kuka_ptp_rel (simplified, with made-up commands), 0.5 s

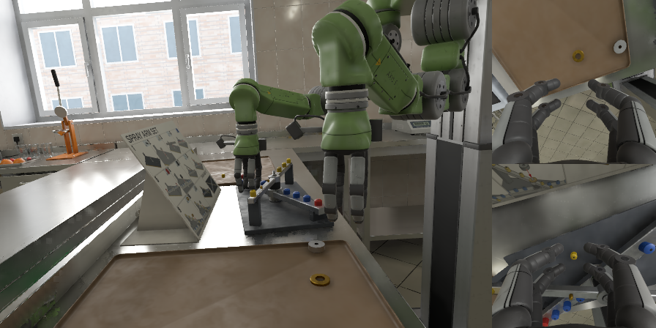R joints -34 34 31 38 133 127 -89, 563 116 78, 3 -1 -100, -23 -97 1, 30, tips 18 -23 146, 18 23 147, -18 23 147, -18 -23 147. L joints 46 -2 79 39 114 155 136, 400 529 148, 0 0 -100, -37 -93 0, 41, tips 19 28 146, 18 -29 146, -18 -29 146, -18 29 146. Torso joints 738. Base. Camera 537 1016 327, 3 -98 -20, -100 -2 -7

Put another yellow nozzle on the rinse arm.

R: PTP_REL {A1 -0.22, A2 -0.05, A3 -3.25, A4 0.54, A5 2.69, A6 -4.42, A7 2.98}
R: GRIP(30.4)
